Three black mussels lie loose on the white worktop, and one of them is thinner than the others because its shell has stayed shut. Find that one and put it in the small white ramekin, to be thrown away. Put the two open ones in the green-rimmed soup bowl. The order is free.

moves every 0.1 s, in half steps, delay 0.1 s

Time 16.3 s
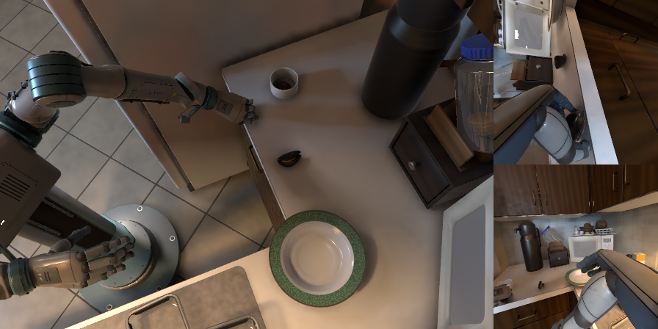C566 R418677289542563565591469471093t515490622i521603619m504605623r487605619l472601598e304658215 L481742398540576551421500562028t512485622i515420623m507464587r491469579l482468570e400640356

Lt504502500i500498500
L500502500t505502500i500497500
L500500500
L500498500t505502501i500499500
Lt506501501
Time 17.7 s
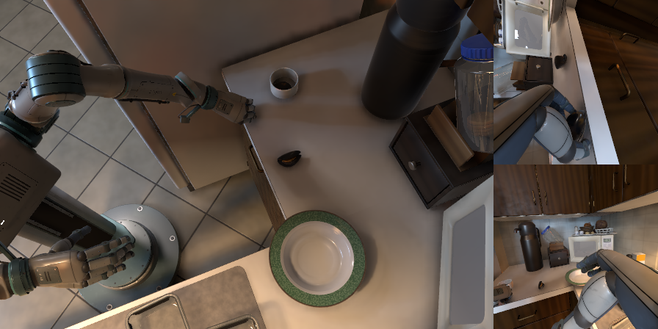C566 R418677289542563565591469471093t515490622i521603619m504605623r487605619l472601598e304658215 L481742398540577551421500562023t514484622i515427623m507464587r491468579l482468570e400640356

Li500504500
Li500504500
Li500504500
Li500505500
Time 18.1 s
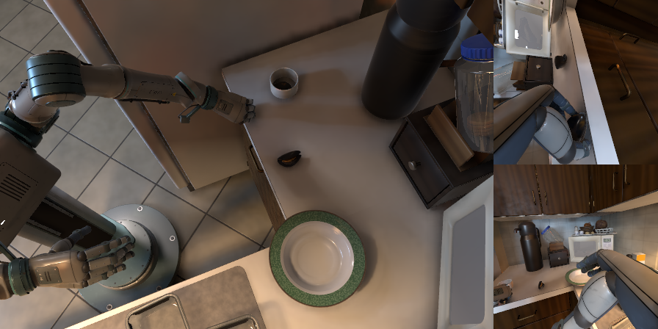C566 R418677289542563565591469471093t515490622i521603619m504605623r487605619l472601598e304658215 L481742398540577551421500562022t514485622i515432623m507464587r491469579l482468570e400640356

Li500505500
Li501505499
Li501505499
hold
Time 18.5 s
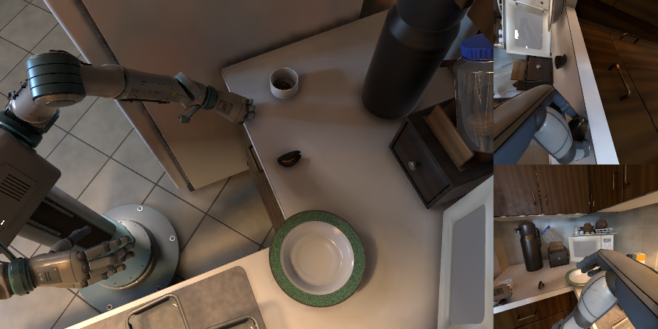C566 R418677289542563565591469471093t515490622i521603619m504605623r487605619l472601598e304658215 L481742398540577551421500562019t514485622i516438622m507464587r491468579l482468570e400640356

Lt501495500i499495501
Lt502490498i500499500m500501498r500501497l501500499
Lt502485497i501506498m500502496r500501496l501501496
Lt502488498i501509498m500502496l502501496
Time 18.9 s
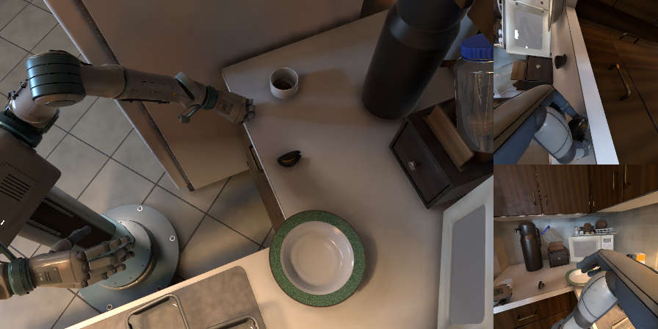C566 R418677289542563565591469471093t515490622i521603619m504605623r487605619l472601598e304658215 L481742398540577551421500562017t514482622i516436622m507464586r491469578l482468570e400640356

L500494500t500497500i500505499m500502496r500501496l502501496
L500484500m500502496r500501496l501501496
L500468500m500502496r500501496
L500458500t501495499m500501496r500501496l500500498
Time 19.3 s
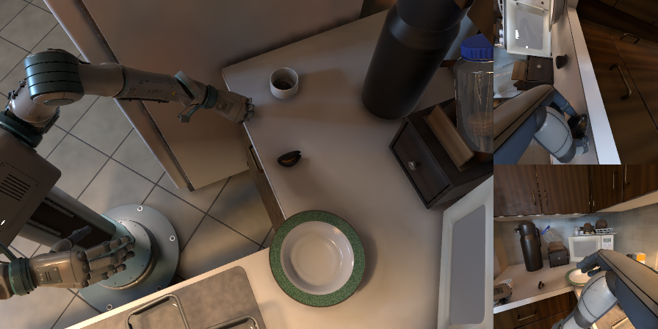C566 R418677289542563565591469471093t515490622i521603619m504605623r487605619l472601598e304658215 L481740398540577551421500562013t514480622i516437622m507467581r491470574l483469564e399639356

L500452500m500501496r500501496l500499498
L499454502
L499472502m500500497r500500496
L500490500
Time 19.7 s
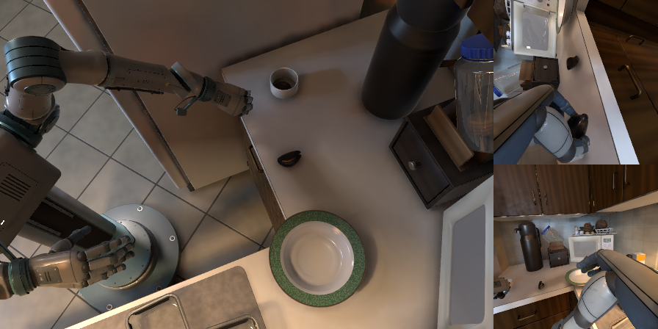C566 R418677289542563565591469471093t515490622i521603619m504605623r487605619l472601598e304658215 L481731398540576551421500562012t515479621i516437622m507468577r491471570l483469561e392633360

hold
hold
L509488475500506500500t500496499i501505499m500500499r500500497l501500500
L517474451500512500500
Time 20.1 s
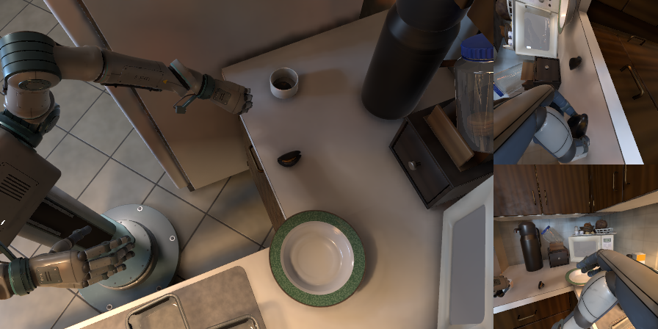C566 R418677289542563565591469471093t515490622i521603619m504605623r487605619l472601598e304658215 L481729398540577551421500562012t515479621i516437622m507468575r492471569l483469560e391632360

L523464430500518500500
L527460416500524500500
L531462409500528500500
L532470405500530500500t500494499i500505499
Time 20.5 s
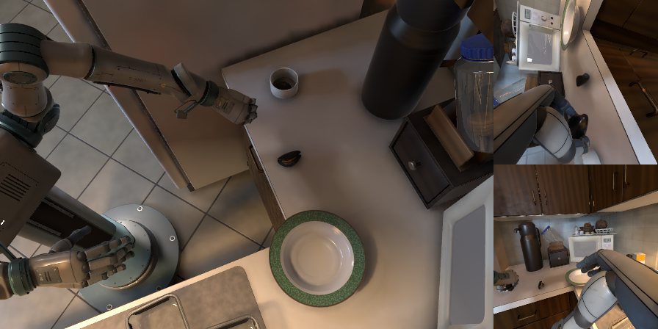C566 R418677289542563565591469471093t515490622i521603619m504605623r487605619l472601598e304658215 L486722384546576545430500571012t514480621i516438622m507468574r492471567l483469559e386629363

L534480405500528500500t500495499e508502525
L534488404498528499500e518512488
L533496401498528499500t501496500m500500499r500500497e524518471
L533498399500528500500i501505499e529520470
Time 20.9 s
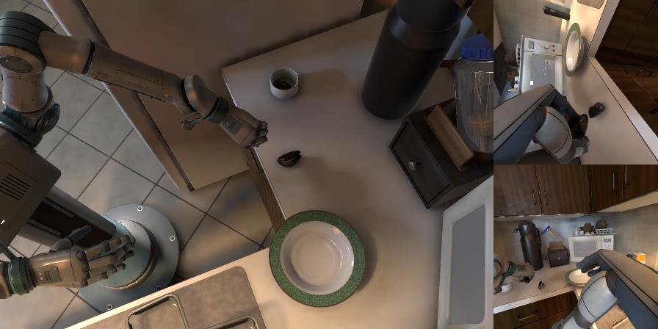C566 R418677290542563565591469471093t515490622i521603619m504605623r487605619l472601598e304658215 L494717362555576535447500585012t514479621i516438622m507468574r492471567l483469559e387629367

L535500402500528500500t501494500i501506499
L534500404500530500500t500494499
L534500404498528499500t500492499i501507499m500500499l501500500
L535500402498528499500t500491498i501509498m500500498r500500497l501500499
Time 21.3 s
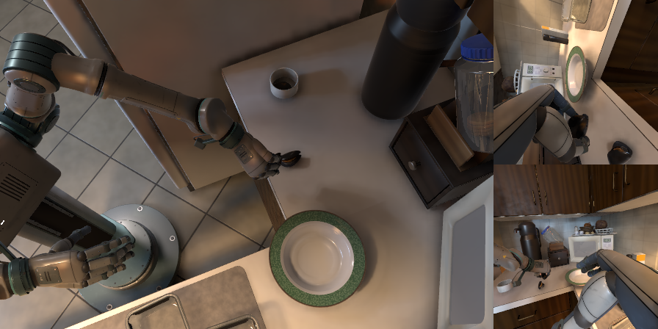C566 R418677290542563565591469471093t515490622i521603619m504605623r487605619l472601598e304658215 L501717340561576522466499594012t514479622i516438622m507468573r492471567l483469559e394634359

L534500404500528500500t501489498i501510498m500500498
L535500402500528500500t502488497i502511497m500500498r500500497l500500499
L536500404498528499500t502486497i502512497
L536502404498528499500
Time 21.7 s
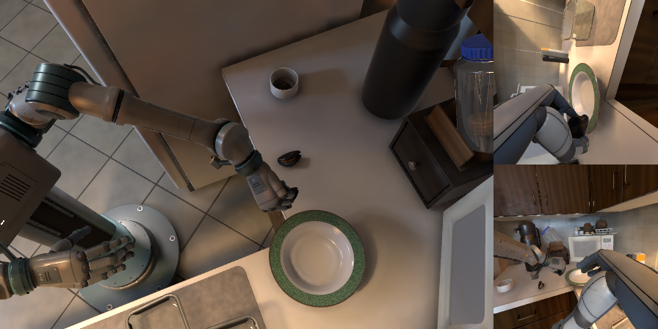C566 R418677289542563565591469471093t515490622i521603619m504605623r487605619l472601598e304658215 L509717318564576509487499599011t513479622i516439622m507467571r492471565l483469557e401644349

L535516408500528500500t502483496i502516495m500500499
L532534418501526498500i502517495
L524554442499522498500
L515568467498520499500
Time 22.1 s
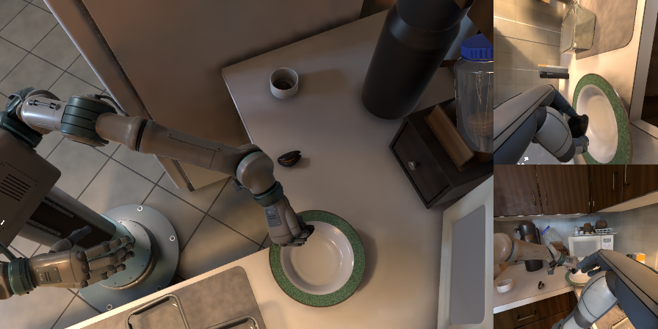C566 R418677289542563565591469471093t515490622i521603619m504605623r487605619l472601598e304658215 L516721297564577496507499600010t513479622i516439622m507467570r492471564l483469557e410661343

L507566489498512499500
L502556499499506498500
L500542500499504498500t503485497i502514496
L500530500t503490499i501509498
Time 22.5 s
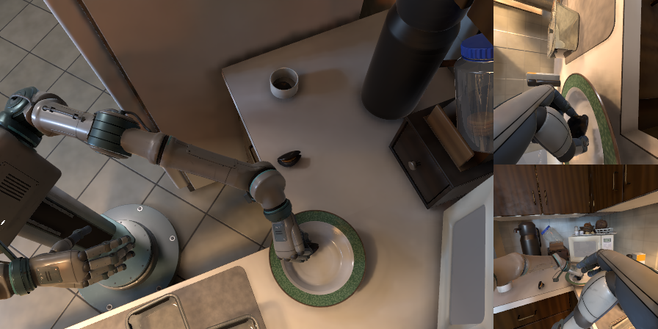C566 R418677290542563565591469471093t515490622i521603619m504605623r487605619l472601598e304658215 L518735293563577489518499598010t513479622i516439622m507467570r492471564l483469557e416674344

L500516500t503492499i501507498m500500501l501500501
Lm500500502r499499500l501500502
Lt501491498m500500503l501500503
hold
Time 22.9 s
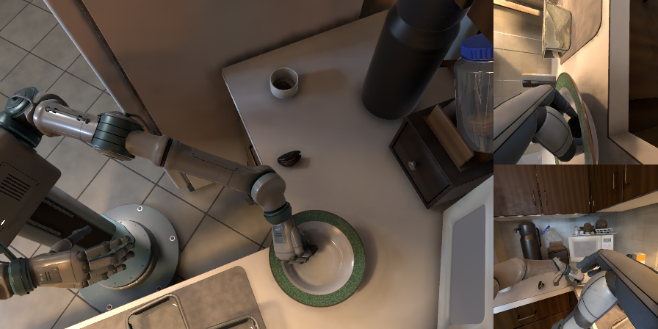C566 R418677289542563565591469471093t515490622i521603619m504605623r487605619l472601598e304658215 L518739292564576488518500598011t515479622i516439622m507467571r492471565l483469557e417676344

Lt501493499i501506499r500500499
Lt500498500i500502500m500500499r500500499l501500500
L500498500t500501500i500499500l500500499
L500496500t500503500i499497501
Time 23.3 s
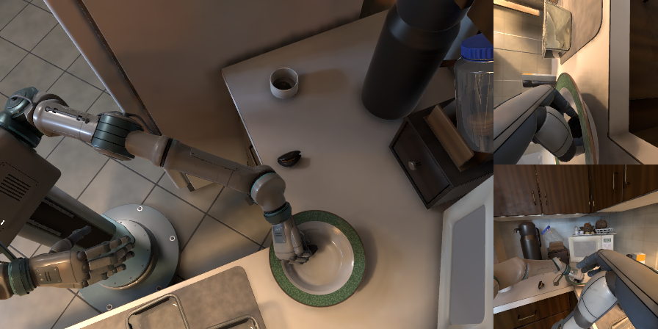C566 R418677289542563565591469471093t515490622i521603619m504605623r487605619l472601598e304658215 L518739292564576488518500598012t514480622i516439622m507467573r492471566l483469558e417676344

L500492500t500505500i499495501
L498474501t500511500i499482501m500499507r500500503l500501505
L493454502500498500500t501507499l500500504e491460504
L485430508500494500500t501501499i500489500m500499505r500501507l500499509
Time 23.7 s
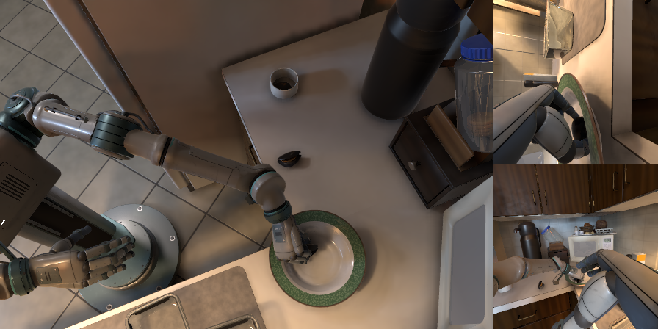C566 R418677289542563565591469471093t515490622i521603619m504605623r487605619l472601598e304658215 L518736293564576488518500598022t514486623i515431623m507467573r492471566l482469558e416674344

L480416520500490500500t500496500m499500506r500500506l500499505
L475420545500484500500t500496500m499499506r500500505l500499503
L471440571499480502500r499499503l500500504
L470464589499480502500m500499503r499498504l500499505
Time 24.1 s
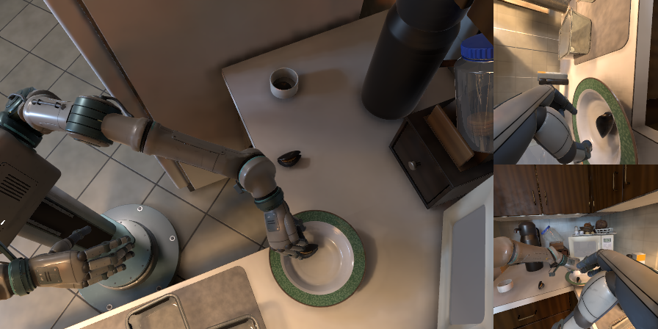C566 R418677289542563566591469471093t515490622i521603619m504605623r487605619l472601598e304658215 L514720298565576493511500599028t515486622i515420623m506466582r492471574l482469565e410658345

L471486600502480501500m500499502e464434542
L471496602502480501500m500499502
L471498602499480502500m500498502
L471496602499480502500
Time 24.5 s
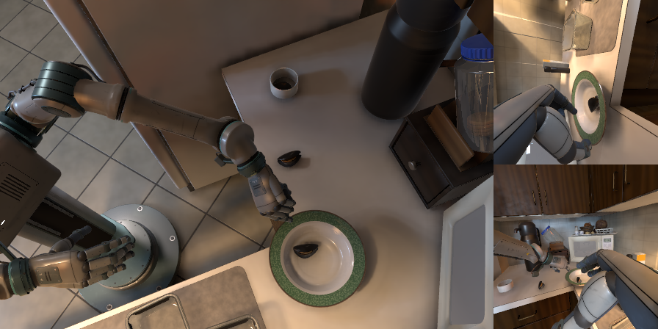C566 R418677290542563566591469471093t515490622i521603619m504605623r487605619l472601598e304658215 L508715316565576502497500600027t515485622i515420623m506465585r491469578l482468570e401642354

L471496602500480500500
L474500599502480501500
L479506594501480502500e480478542
L488520582499482502500e493490542
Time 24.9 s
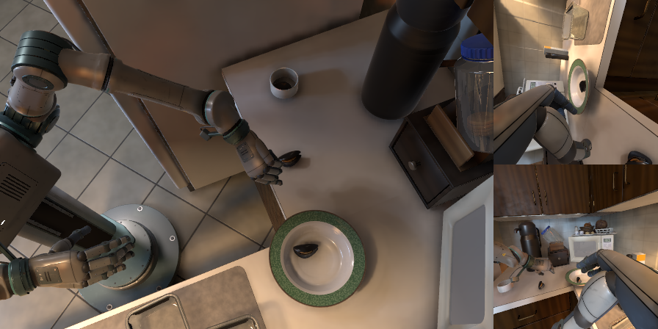C566 R418677290542563565591469471093t515490622i521603619m504605623r487605619l472601598e304658215 L501715342564576512480500598028t515485622i515420623m506464587r491469578l482468570e395634363

L498536562500486500500e507504535
L509546537502488501500e518514526
L515544514502492501500
L510526503500496500500
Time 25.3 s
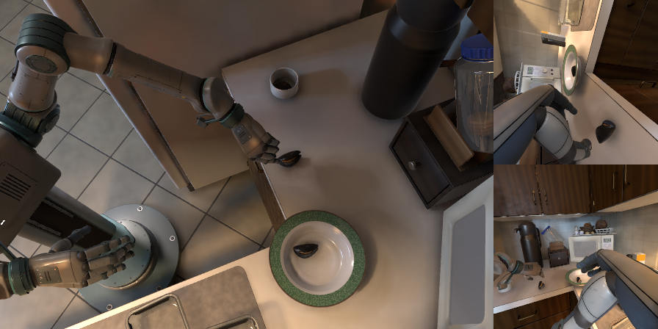C566 R418677290542563565591469471093t515490622i521603619m504605623r487605619l472601598e304658215 L500721356561576520469500595028t515485622i515420623m506464587r491469578l482468570e396634372

L502508501500498500500
hold
hold
L510516501
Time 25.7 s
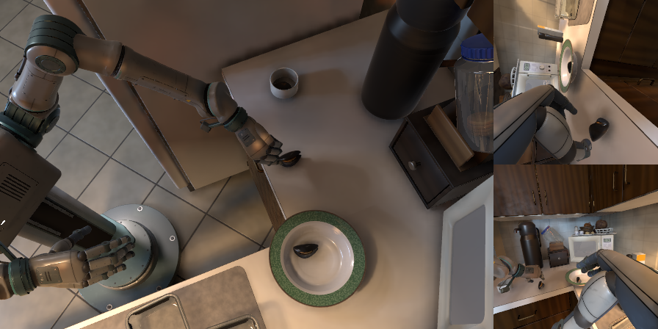C566 R418677289542563565591469471093t515490622i521603619m504605623r487605619l472601598e304658215 L501725357561576521467500595028t515485622i515420623m506464587r491469578l482468570e398636373

L522536502
L530550504
L530554504
L524550504
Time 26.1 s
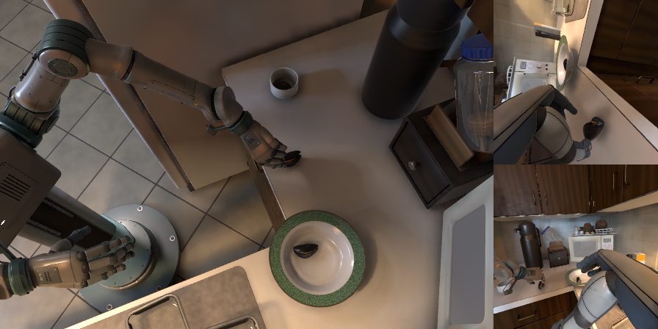C566 R418677289542563565591469471093t515490622i521603619m504605623r487605619l472601598e304658215 L504730357561577521467500595028t515485622i515420623m506464587r491469578l482468570e403641373

L518542503
L512532503
L508524500
L502512501
